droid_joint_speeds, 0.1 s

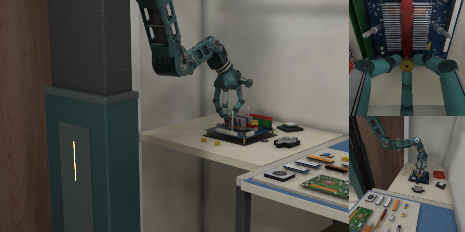R joints -13 18 82 -29 -72 -131, 530 52 65, 0 0 -100, -83 55 0, 22, tips 0 -19 153, 17 10 153, -17 10 152. Torso joints 768. Base. Camera -990 -1037 496, 73 64 -23, 66 -75 -1

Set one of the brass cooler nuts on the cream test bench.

[0.00, -0.01, 0.02, 0.00, 0.00, 0.00, 0.97, 0.000, 0.050, -0.036, -0.071, -0.044, -0.045, 0.067, -0.043, -0.046, 0.000, 0.000, 0.000, 0.00]
